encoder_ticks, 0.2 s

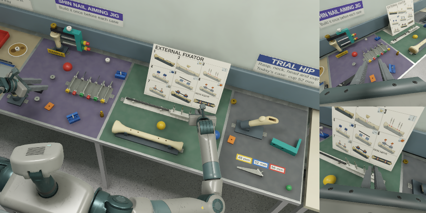R joints 42 53 -30 97 -123 61 9, 768 -409 108, 72 21 -66, 29 -96 0, 11. L joints 30 70 -10 129 -106 70 17, 582 355 233, 68 -36 -65, -47 -89 0, 42. Torso joints 648. Base. Camera -264 -429 1635, 54 12 -83, 30 -95 6
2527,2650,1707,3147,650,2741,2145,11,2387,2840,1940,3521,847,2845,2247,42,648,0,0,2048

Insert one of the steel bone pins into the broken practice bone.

2491,2693,1719,3245,697,2745,2144,0,2386,2841,1940,3521,847,2845,2247,42,648,0,0,2048
